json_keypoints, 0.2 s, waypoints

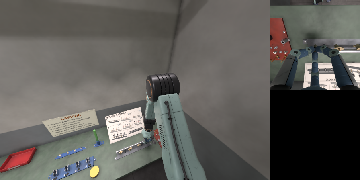R 316 -208 72, 0 0 -100, 76 65 0, 4, tips 0 -10 146, 10 5 146, -8 5 146. Base. Camera 41 152 800, 67 -56 -49, -64 -77 0
{"arm": {"points": [315.5, -207.6, 191.7, 306.5, -215.8, 71.7, 324.7, -200.1, 71.7], "thumb": [0.0, -10.1, 146.4], "index": [9.5, 4.9, 146.2], "middle": [-8.1, 4.6, 146.3]}, "base": [0.0, 0.0, 0.000]}

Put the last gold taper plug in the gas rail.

{"arm": {"points": [315.4, -207.7, 191.5, 304.2, -217.8, 71.5, 326.9, -198.2, 71.5], "thumb": [0.0, -13.2, 146.1], "index": [11.9, 6.1, 146.0], "middle": [-10.7, 5.9, 146.3]}}
